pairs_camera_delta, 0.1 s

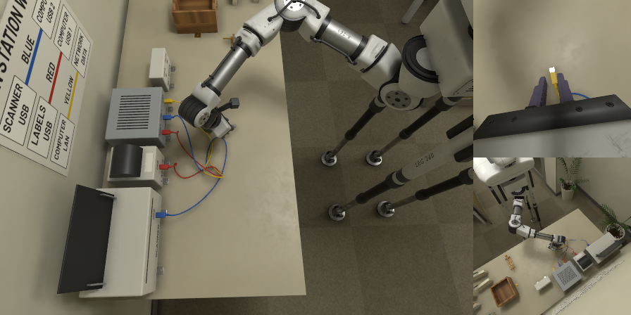R -30 -111 938, 36 4 93, 58 78 -25, 22. Base. Camera 890, -2 -35 -94

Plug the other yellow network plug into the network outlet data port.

position x=+1 y=+1 z=+6 rotation rx=+0.2 ry=-1.8 rz=-0.4 | base forward=+0 left=+0 turn_left=+0.0
